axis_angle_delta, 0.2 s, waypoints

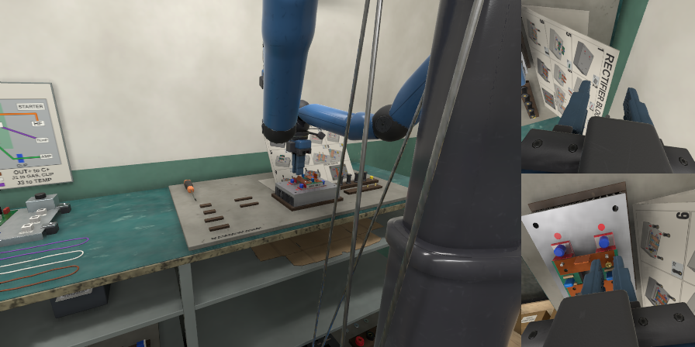R 501 119 122, 2 0 -100, 93 38 2, 16. L 610 215 369, 54 0 -84, 78 36 51, 46. Base. Camera -429 287 386, 96 -3 -28, -3 -100 -1

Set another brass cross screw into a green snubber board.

right position: 0.5 -2.2 2.1; rotation: 0.00 0.00 -1.00 12.9; gripper: 1.9
left position: 0.0 0.0 0.0; rotation: -0.93 0.32 -0.19 0.6
base: 0.0 0.0 0.0
